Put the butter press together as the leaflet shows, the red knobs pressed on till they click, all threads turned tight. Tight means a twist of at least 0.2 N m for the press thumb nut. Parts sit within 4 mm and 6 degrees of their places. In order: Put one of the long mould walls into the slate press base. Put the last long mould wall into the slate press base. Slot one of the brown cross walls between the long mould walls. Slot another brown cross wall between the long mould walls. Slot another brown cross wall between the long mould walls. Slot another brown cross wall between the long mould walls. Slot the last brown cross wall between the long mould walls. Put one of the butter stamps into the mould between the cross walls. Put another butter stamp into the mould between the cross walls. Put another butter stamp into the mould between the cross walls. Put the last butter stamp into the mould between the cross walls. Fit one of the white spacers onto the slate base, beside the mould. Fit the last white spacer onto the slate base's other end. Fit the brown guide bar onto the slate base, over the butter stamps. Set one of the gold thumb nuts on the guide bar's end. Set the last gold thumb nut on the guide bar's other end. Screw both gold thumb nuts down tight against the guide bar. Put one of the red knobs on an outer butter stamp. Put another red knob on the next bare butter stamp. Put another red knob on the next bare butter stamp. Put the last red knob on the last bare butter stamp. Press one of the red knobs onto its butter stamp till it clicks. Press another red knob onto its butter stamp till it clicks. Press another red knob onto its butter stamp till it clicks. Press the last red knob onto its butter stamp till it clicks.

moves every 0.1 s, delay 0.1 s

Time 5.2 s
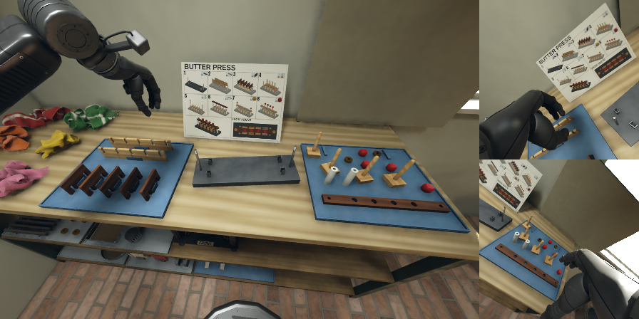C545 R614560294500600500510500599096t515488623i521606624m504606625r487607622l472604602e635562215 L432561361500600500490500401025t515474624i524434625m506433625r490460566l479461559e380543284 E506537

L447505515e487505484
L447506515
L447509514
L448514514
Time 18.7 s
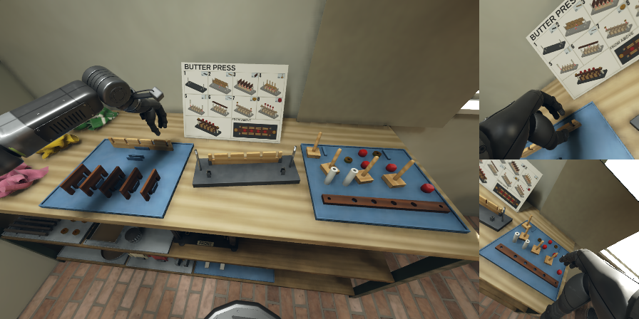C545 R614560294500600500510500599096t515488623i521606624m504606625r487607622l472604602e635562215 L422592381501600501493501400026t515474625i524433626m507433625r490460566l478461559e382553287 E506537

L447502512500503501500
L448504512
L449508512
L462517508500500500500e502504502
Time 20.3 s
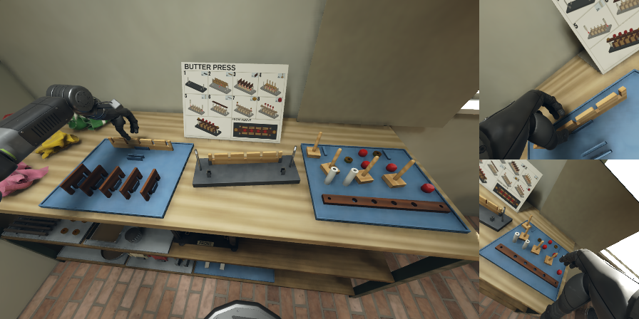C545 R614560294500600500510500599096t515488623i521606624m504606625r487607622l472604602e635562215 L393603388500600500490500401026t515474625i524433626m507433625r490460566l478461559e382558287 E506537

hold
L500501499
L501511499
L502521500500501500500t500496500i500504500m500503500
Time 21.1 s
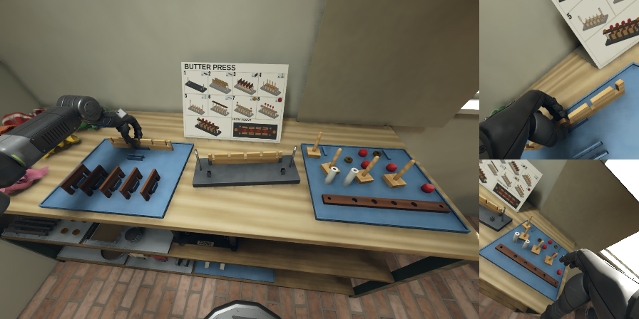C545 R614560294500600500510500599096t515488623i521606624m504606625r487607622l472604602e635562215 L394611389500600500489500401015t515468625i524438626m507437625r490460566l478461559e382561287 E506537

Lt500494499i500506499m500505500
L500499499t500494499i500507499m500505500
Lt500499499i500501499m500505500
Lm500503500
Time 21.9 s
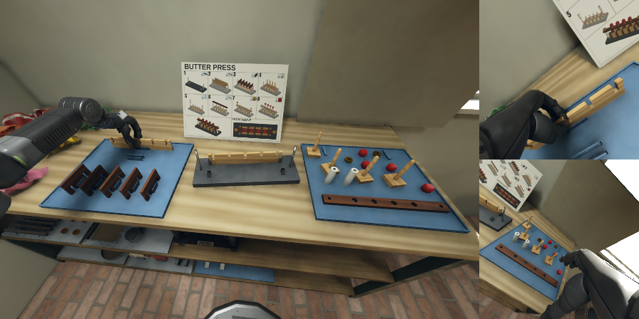C545 R614560294500600500510500599096t515488623i521606624m504606625r487607622l472604602e635562215 L394612389500600500490500401004t515462624i524444626m506443626r490460564l479461558e382561287 E506537

L500499499i498509497r500500497l500500498
L500493499l500500498
L500482499r500500497l500500498
L501466499
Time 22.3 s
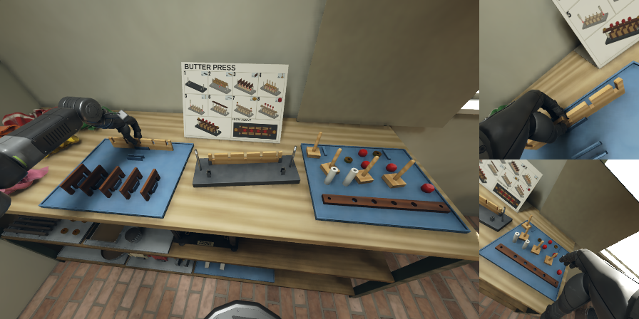C545 R614560294500600500510500599096t515488623i521606624m504606625r487607622l472604602e635562215 L394611389500600500490500401003t515462625i524444626m507444625r490460561l479460556e382560287 E506537

L504453497r500500497l500499498
L511447495e499478500
L520448492r500499498l500499498
L529456488
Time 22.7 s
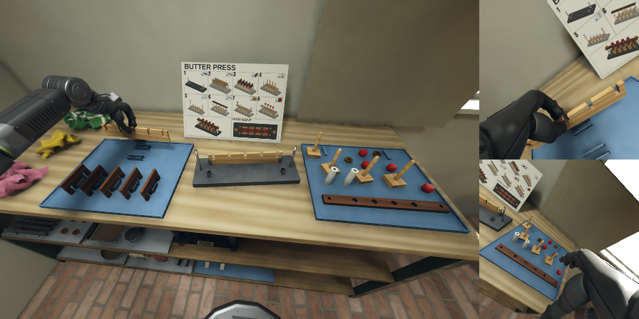C545 R614560294500600500510500599096t515488623i521606624m504606625r487607622l472604602e635562215 L396595388500600500490500401003t515462625i524444626m507444625r491460558l479460553e382555287 E506537

L538465485
L544474483499499500500t501485495r499499499l500499499
L549480481500498500500
L550487480500497500500e503493503
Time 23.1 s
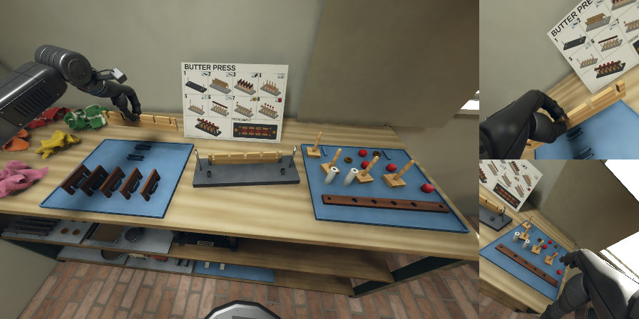C545 R614560294500600500510500599096t515488623i521606624m504606625r487607622l472604602e635562215 L413580382500600500491500400003t514462625i524444626m507444625r490459557l478459552e382549287 E506537

L551491479500497500500r500499499l500500499e506491506
L551495479499497501500
L552497480
L552499480500498500500
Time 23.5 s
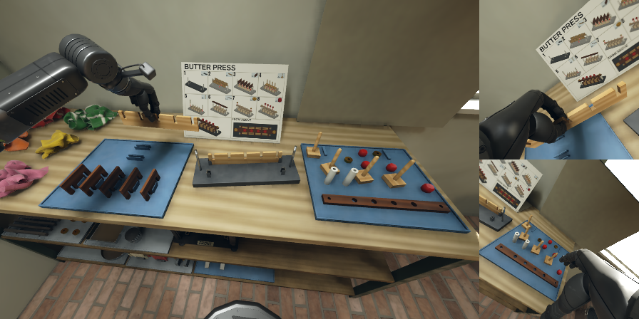C545 R614560294500600500510500599096t515488623i521606624m504606625r487607622l472604602e635562215 L434577373498600500495500400003t514462625i523445626m507444626r490458556l478458551e385547290 E506537

L552499480
L551499479500498500500e519494516
L551499479e522491517
L551499480499498500500
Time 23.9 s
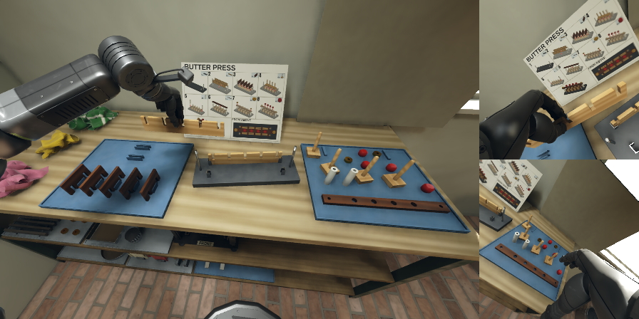C545 R614560294500600500510500599096t515488623i521606624m504606625r487607622l472604602e635562215 L455577365498600501498500400003t514462625i523445626m507444626r490458556l478458551e392544296 E506537

L551500480499498500500
L551501480500498500500
L551502479500498501500
L550505479500498501500e539494518
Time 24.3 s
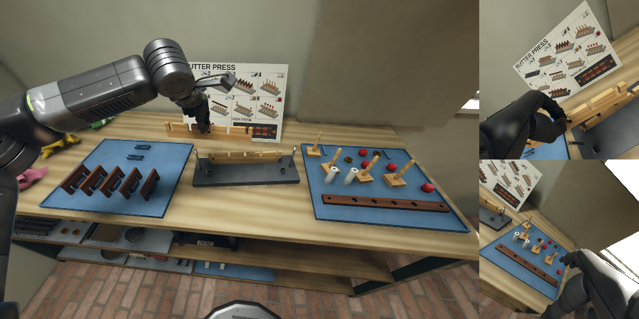C545 R614560294500600500510500599096t515488623i521606624m504606625r487607622l472604602e634562215 L473577358498600500500500400003t514462625i523445626m507444626r490458556l478458551e402543302 E506537

L549509480500498500500e540495516
L542518483t502485495i499508497m499507496r500499500
L530531487
L517540492
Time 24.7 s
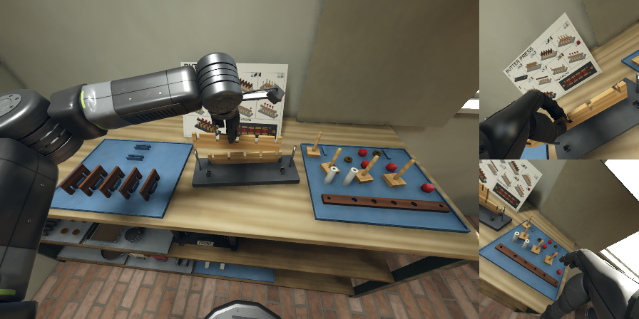C545 R614560294500600500510500599096t515488623i521606624m504606625r487607622l472604602e634562215 L493581351497600500503500400003t514462625i524445626m507444625r490457556l478458551e417542309 E506537

L507540496
L501530498
L499516499500500500500
L499504499e501499500
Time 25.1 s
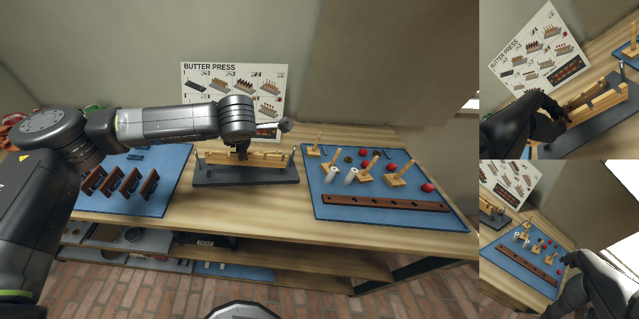C546 R613559294500600500510500599096t515488623i521606624m504606625r487607622l472604602e634561215 L498597348497600500503500400003t514462625i524445626m507444625r490457556l478458551e421550311 E506537

hold
hold
hold
hold
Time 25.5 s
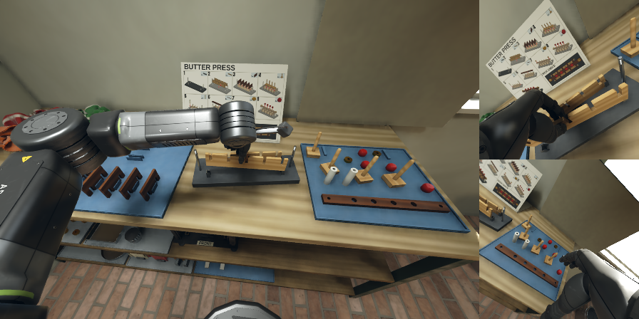C545 R613560294500600500510500599096t515488623i521606624m504606625r487607622l472604602e634562215 L498598349497600500503500400003t514462625i524445626m507444625r490457556l478458551e421550311 E506537

hold
hold
L498499499
hold
L498499499
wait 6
L499500499501498499500
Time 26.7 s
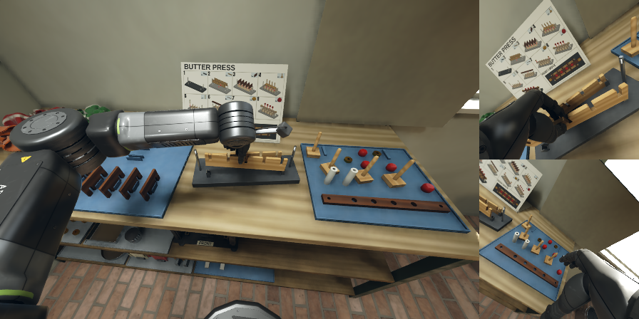C545 R613560294500600500510500599096t515488623i521606624m504606625r487607622l472604602e634562215 L498598349497600500503500400003t514462625i524445626m507444625r490457556l478458551e421550311 E506537

L499500499503496498500
L498501498503495498500
L498500498503496498500
L499500498502497499500
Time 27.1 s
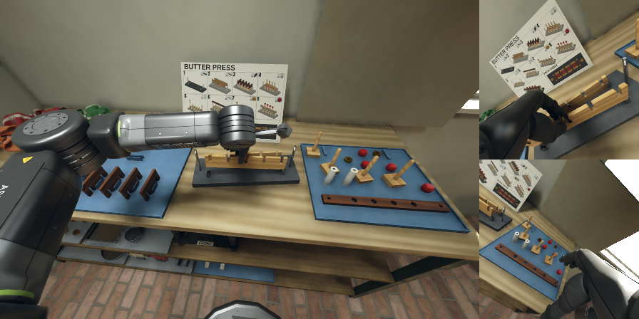C545 R613560294500600500510500599096t515488623i521606624m504606625r487607622l472604602e634562215 L498599348499600503508503400003t514462625i524445626m507444625r490457556l478458551e421551311 E506537

L499500499t503485495m499507497
L499505499
L499509499
L500508499
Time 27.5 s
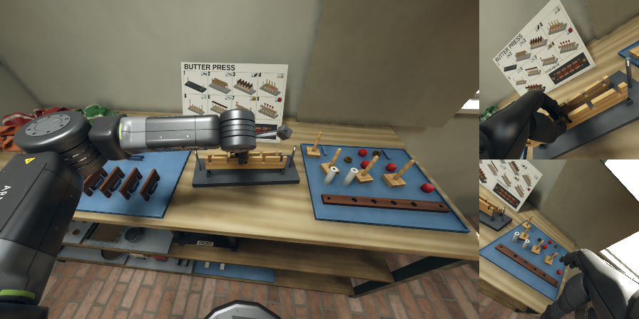C545 R613560294500600500510500599096t515488623i521606624m504606625r487607622l472604602e634562215 L498601348499600504510504401003t515462625i524445626m506444625r490457556l478458551e421553311 E506537

L500505499500500499500
L499505499500500497500
L497506499500500495500
L497505499
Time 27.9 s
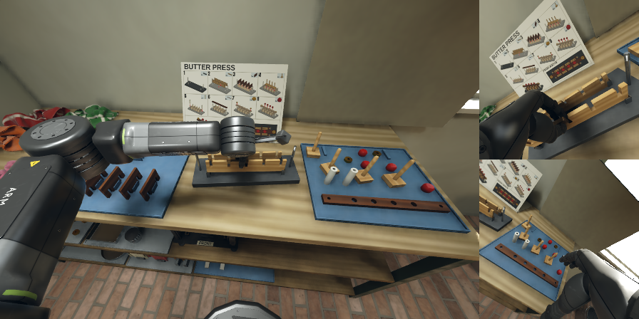C545 R613560294500600500510500599096t515488623i521606624m504606625r487607622l472604602e634562215 L498603348501600504510504401003t515462625i524445626m506444625r490457556l478458551e420554311 E506537

L498502499501500498500
L500500499
L499499499500500499500
hold
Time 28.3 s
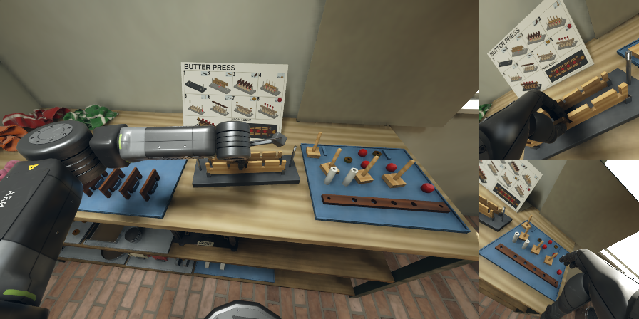C545 R614560294500600500510500599096t515488623i521606624m504606625r487607622l472604602e634562215 L498605348505600505510504401003t514462625i524445626m506444625r490457556l478458551e419556310 E506537

hold
hold
L499503500
L499506500
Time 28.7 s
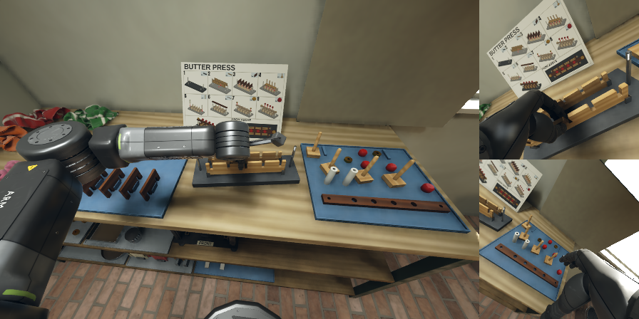C545 R614560294500600500510500599096t515488623i521606624m504606625r487607622l472604602e634562215 L498606348505600504510504401003t514462625i524445626m506444625r490457556l478458551e418556310 E506537

L499507499
L499504499t502489497i498506498m500505498
L499502499t501496499i499502499m500502499
L499501499t500501500i500499500m500499500
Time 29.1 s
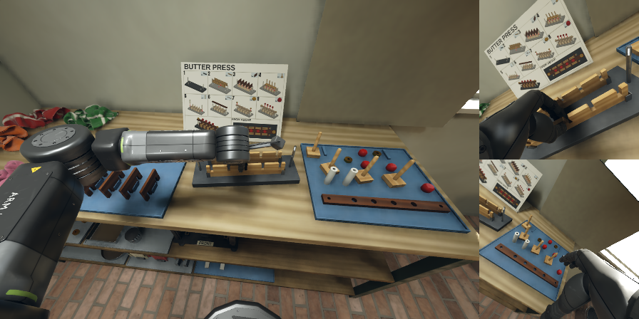C545 R614560294500600500510500599096t515488623i521606624m504606625r487607622l472604602e634562215 L498608348505600504510504401004t514463625i524445626m506443625r490457556l478458551e418557310 E506537

Lt500501500i500499500
Lt500502500i500498500m500498500
Lt500502500i500498500m500497500
Lt500505500i500494500m500494500r500501501l500501501
Lt501509500i500490500m500490500r500500503
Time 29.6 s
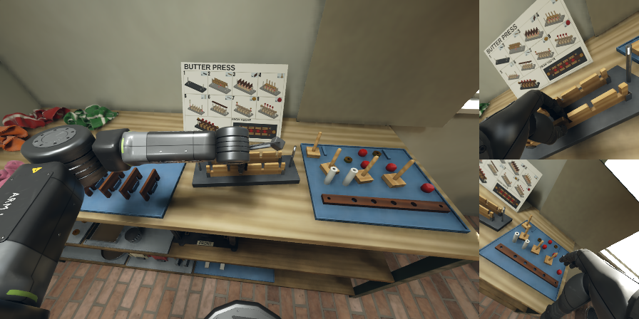C545 R614560294500600500510500599096t515488623i521606624m504606625r487607622l472604602e634562215 L498608348505600504510504401011t514466625i524441626m506439625r490457556l478459551e418558310 E506537

Lm500493500r500501504l501502505
Lr500503505l501501504
Lr500502506
Ll500500502
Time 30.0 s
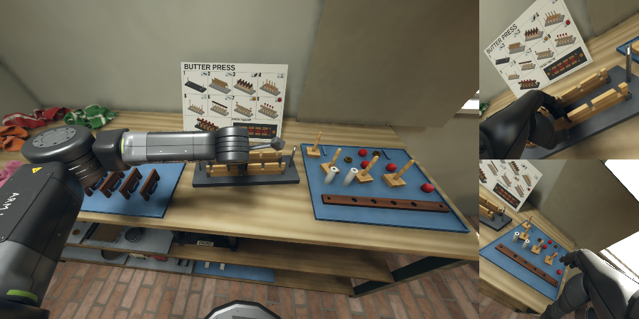C545 R614560294500600500510500599096t515488623i521606624m504606625r487607622l472604602e634562215 L498608348505600504510504401026t515474625i524433626m506432625r490460562l478460555e418558310 E506537

L499489499r500499503e502491501
L499476499r500500502l500500502
L491464497
L480460493l500500502
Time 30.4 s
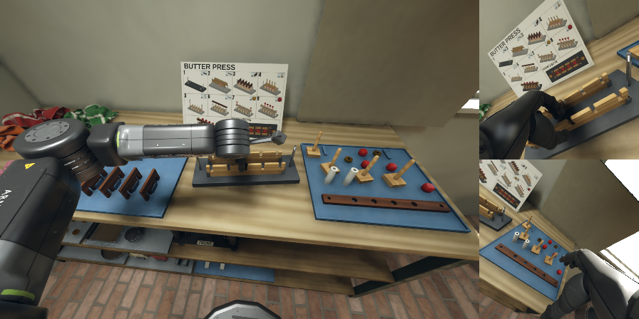C546 R613560294500600500510500599096t515488623i521606624m504606625r487607622l472604602e634562215 L497600348505600504510504401027t515474625i524432626m506432625r490460565l478460557e417553310 E506537

L468465489500503500500
L462476487499507499500e458489481
L465487489497512498500l501500501e456495478
L475493492496516497500
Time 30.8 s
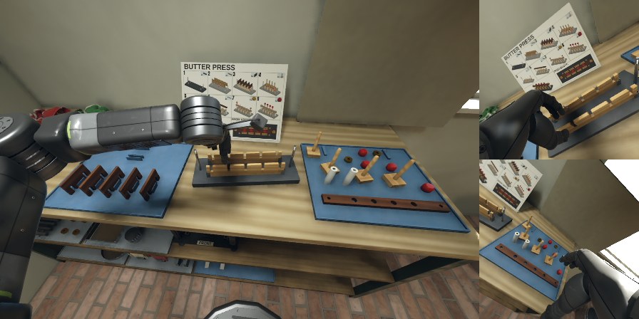C545 R613560294500600500510500599096t515488623i521606624m504606625r487607622l472604602e634562215 L483590344507600503501503400027t515474625i524432626m506432625r490460566l478461559e402549303 E506537

L482497494496518497500
L484496495496518497500
L482497495496519496500
L480497494496519496500
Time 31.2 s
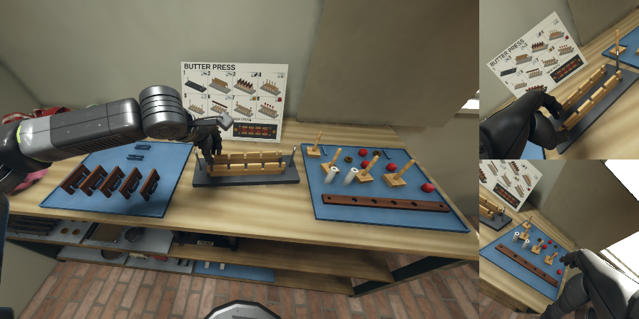C545 R614560294500600500510500599096t515488623i521606624m504606625r487607622l472604602e634562215 L477589341511599495475497403027t515474625i524432626m506432625r490460566l479461559e390550295 E506537

L478498493496518496500
L478497493497518496500
L476498493497518496500
L474499493497519497500
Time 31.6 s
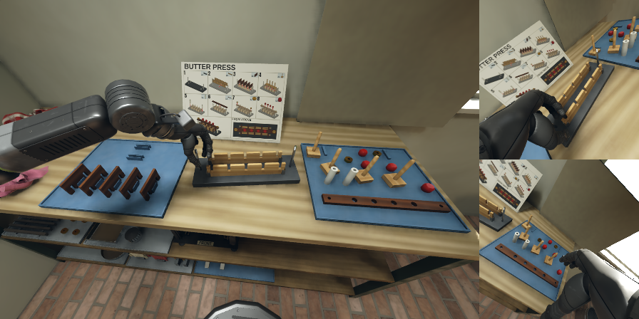C545 R614559294500600500510500599096t515488623i521606624m504606625r487607622l472604602e635562215 L468588338513598487451495413027t515474625i524432626m506432625r490460566l479461559e381553286 E506537

L472499492496519497500
L472499491496519497500e486501482
L471499491496518497500
L472500491497518497500
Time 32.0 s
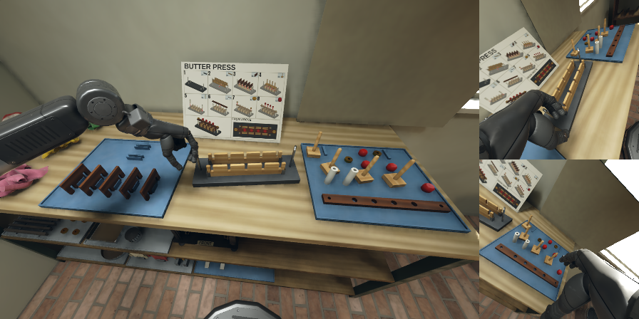C546 R614559294500600500510500599096t515488623i521606624m504606625r487607622l472604602e635562215 L457588335513597478430493429027t515474625i524432626m506432625r490460566l479461559e375554279 E506537

L472500491496519496500
L473500492496519496500
L475500492496519497500
L476501492497519497500
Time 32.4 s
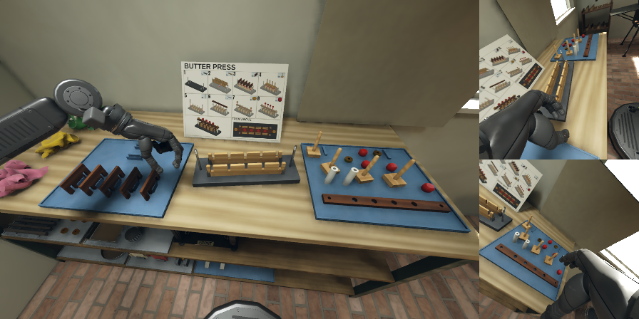C546 R614559294500600500510500599096t515488623i521606624m504606625r487607622l472604602e635562215 L447588331512595471415494447027t515474625i524432626m506432625r490460566l479461559e373555275 E506537

L478500493497518497500
L479500493496518497500
L481501493496519497500
L481501494496519497500
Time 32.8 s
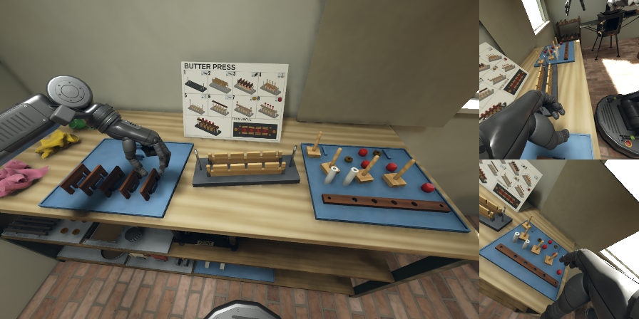C546 R614559294500600500510500599096t515488623i521606624m504606625r487607622l472604602e635562215 L438588328507593464404496471027t515474625i524432626m506432625r490460566l479461559e373557276 E506537

L478502493496518497500
L472503491496517497500e502498503
L469512489498512498500e497500496
L470523489499506500500
